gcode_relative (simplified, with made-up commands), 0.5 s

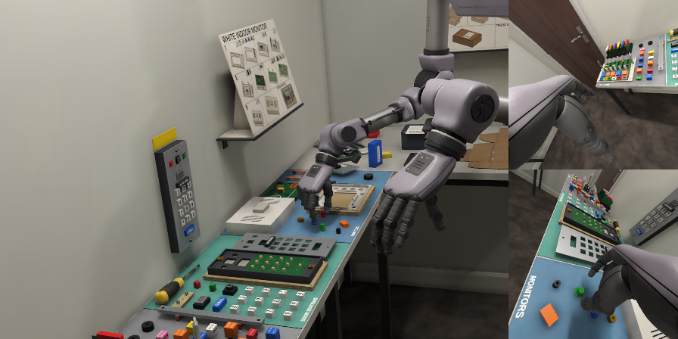R 432 -248 51, 0 0 -100, 94 35 0, 25, tips 15 19 125, 23 74 125, 5 44 75, -11 40 66, -27 38 59. L 593 425 283, 0 0 -100, -100 0 0, 96, tips 15 12 123, 26 -105 124, 5 -106 125, -16 -106 122, -40 -102 103. Base. Camera 1113 1197 706, -31 -90 -30, -93 36 -11

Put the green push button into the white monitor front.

T1 G91 G1 X-1.3 Y0.9 Z-10.1 A0.2 B0.0 C0.7 S24.8
